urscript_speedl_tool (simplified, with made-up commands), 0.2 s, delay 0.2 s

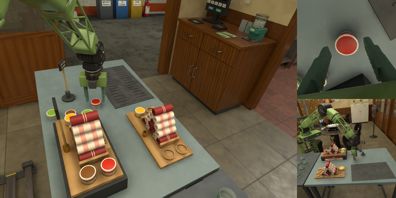R -200 558 708, 0 100 0, 99 0 11, 62. Base. Camera 595, 6 60 80, 100 -9 0

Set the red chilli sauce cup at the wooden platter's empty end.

speedl(in_tool([0.000, 0.000, 0.034, 0.00, 0.00, 0.00]), a=5)
rq_move(103)
set_base([0.000, 0.000, 0.00])
